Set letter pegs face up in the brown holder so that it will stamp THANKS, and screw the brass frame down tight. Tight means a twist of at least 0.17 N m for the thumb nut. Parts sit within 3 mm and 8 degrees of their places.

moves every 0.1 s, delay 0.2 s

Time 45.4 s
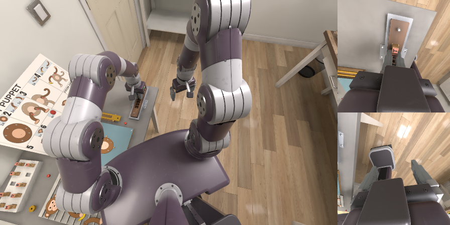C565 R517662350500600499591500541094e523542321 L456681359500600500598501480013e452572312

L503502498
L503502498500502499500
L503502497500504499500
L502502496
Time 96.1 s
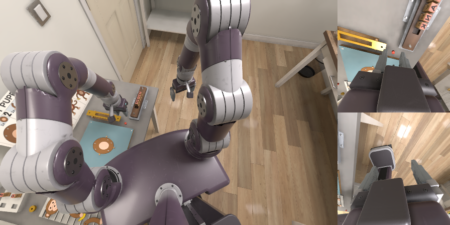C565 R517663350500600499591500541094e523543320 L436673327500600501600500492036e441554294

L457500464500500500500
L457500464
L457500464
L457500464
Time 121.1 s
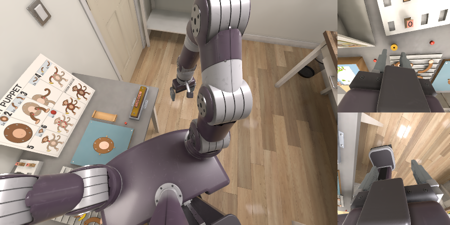C565 R517663350500600499591500541094e523543321 L349675219499600500543500590038e389561230

hold
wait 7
L502509501
L502519501
L502524500
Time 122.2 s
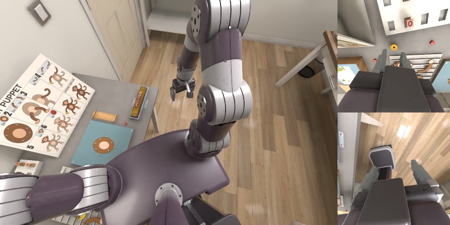C565 R517663350500600499591500541094e523543321 L349675219499600500543501590038e389561230

L502522500501500500500
L501517500
L501511500500500500500
L501508500
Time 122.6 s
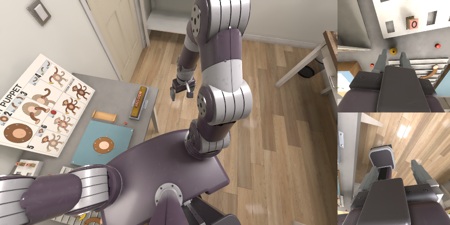C565 R517663350500600499591500541094e523543321 L349684219500600500543500591038e385567229

L501506500
L502504500
hold
L501499500
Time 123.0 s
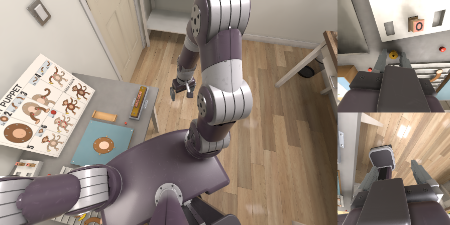C565 R517663350500600499591500541094e523543321 L349689219500600500543500591038e383571228

L501498500500500500462
hold
L501499500
hold
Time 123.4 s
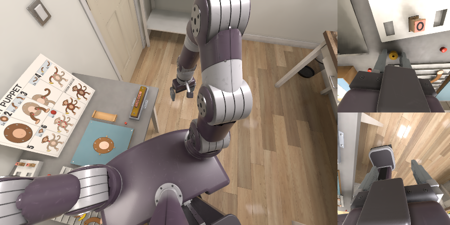C565 R517663350500600499591500541094e523543321 L349689219500600500543500591038e383571228

hold
hold
L501482500
L501465500
L503460502
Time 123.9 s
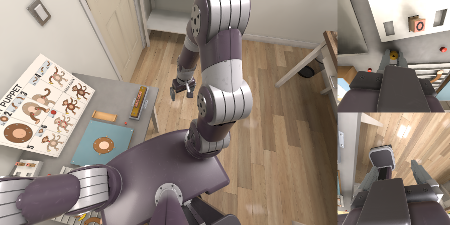C565 R517663350500600499591500541094e523543321 L350689219500600500543499591023e383571228

L505465504
L509477510500497500500
L515489518500492500500
L523496529500488499500
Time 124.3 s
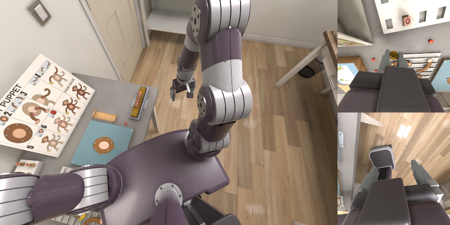C565 R517663350500600499591500541094e523543321 L350675220500600500543500590023e389560230

L529498536500486500500
L533498540500485500500
L535498541501485500500
L535499542501484500500
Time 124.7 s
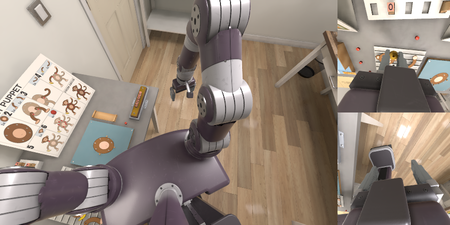C565 R517663350501600499591500541094e523543321 L359672231499600499528501596023e395555237

L534500542501484499500
L534500541501484499500
L535499540501484500500
L535499540501484500500
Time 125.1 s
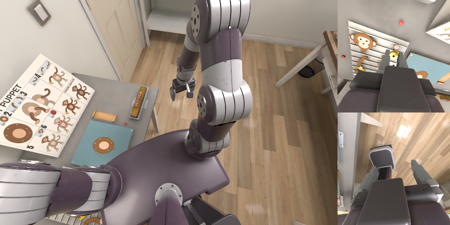C565 R517663350501600499591500541094e523543321 L372672249499600499504501600023e401550248

L536499540501484500500
L537499539501484499500
L538500539502484499500
L538500538502484499500
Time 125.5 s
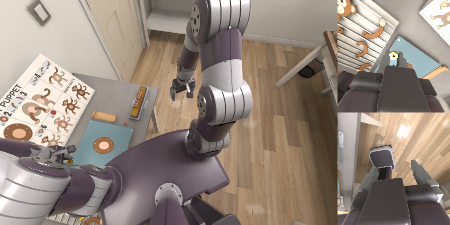C565 R517663350501600499591500541094e523543321 L389672269499600498478502597023e408548259

L538499538501485499500
L538499538501485499500
L539499538501484499500
L539500538502484499500
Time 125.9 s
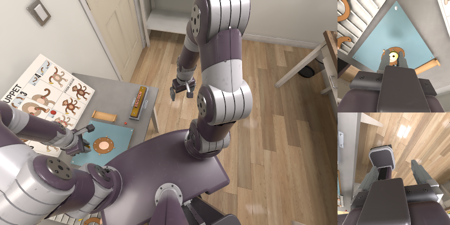C565 R517663350501600499591500541094e523543321 L404672285499600498456501590023e418548270

L538499538502484499500
L538499537501484499500
L538499538501484499500
L538499538501484499500
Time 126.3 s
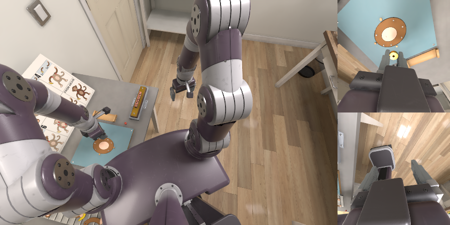C565 R517663350501600499591500541094e523543320 L420672302499600499436500577023e428548280

L538499538501484499500
L539499539501484499500
L538499538501484499500
L534500534501486499500
